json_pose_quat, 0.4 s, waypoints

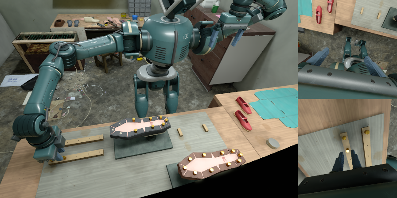R 496 -552 964, 0 0 -100, -100 1 0, 22. L 245 187 1261, 0 0 -100, 0 -100 0, 110. Base. Camera 775 -298 1541, -65 20 -73, 22 97 7
{"right": {"position": [0.496, -0.552, 0.964], "rotation": [0.003, -0.704, 0.710, 0.000], "gripper": 0.022}, "left": {"position": [0.245, 0.187, 1.261], "rotation": [0.000, 1.000, 0.000, 0.000], "gripper": 0.110}, "base": [0.000, 0.000, 0.000]}

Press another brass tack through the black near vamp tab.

{"right": {"position": [0.496, -0.553, 0.961], "rotation": [0.003, -0.705, 0.710, -0.001]}}
